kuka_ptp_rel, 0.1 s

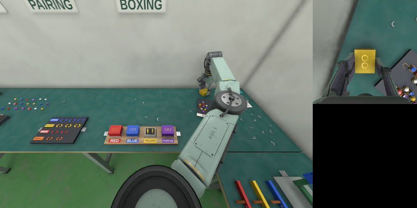R joints 49 97 -89 41 -94 91 -120, 854 -361 30, 6 -14 -99, -93 -38 0, 47. Torso joints 574. Base. Head 0 45. Camera 237 0 506, 71 0 -71, 0 -100 0

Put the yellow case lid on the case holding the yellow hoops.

PTP_REL {A1 -0.18, A2 0.49, A3 0.15, A4 -0.42, A5 0.18, A6 0.46, A7 -0.26}
GRIP(45.4)
